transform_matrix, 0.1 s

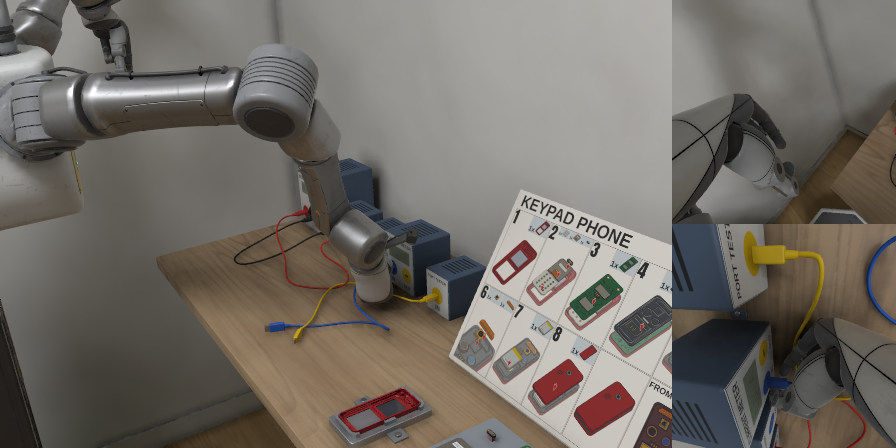R 637 -292 40, 58 78 -21, -11 -18 -98, 11, tips 15 31 134, 16 70 135, 7 47 80, -11 44 70. L 288 128 432, 5 -7 -100, -35 -93 4, 10, tips 17 -32 122, 18 -69 123, 7 -47 80, -11 -43 71. Base. Camera 4 -1395 670, 40 83 -38, 88 -46 -8
right matrix: 0.805 -0.106 0.584 0.637 -0.593 -0.183 0.784 -0.292 0.024 -0.977 -0.210 0.040; gripper: 0.011; thumb: 0.015 0.031 0.134; index: 0.016 0.070 0.135; middle: 0.007 0.047 0.080; ring: -0.011 0.044 0.070
left matrix: 0.934 -0.354 0.053 0.288 -0.350 -0.934 -0.065 0.128 0.073 0.043 -0.996 0.432; gripper: 0.010; thumb: 0.017 -0.032 0.122; index: 0.018 -0.069 0.123; middle: 0.007 -0.047 0.080; ring: -0.011 -0.043 0.071
base: 0.000 0.000 0.000

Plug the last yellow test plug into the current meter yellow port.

right matrix: 0.805 -0.105 0.584 0.627 -0.593 -0.183 0.784 -0.304 0.024 -0.977 -0.210 0.045; thumb: 0.015 0.032 0.134; index: 0.016 0.072 0.135; middle: 0.006 0.047 0.079; ring: -0.011 0.043 0.071
left matrix: 0.934 -0.354 0.052 0.288 -0.350 -0.934 -0.066 0.128 0.072 0.044 -0.996 0.432; thumb: 0.017 -0.032 0.123
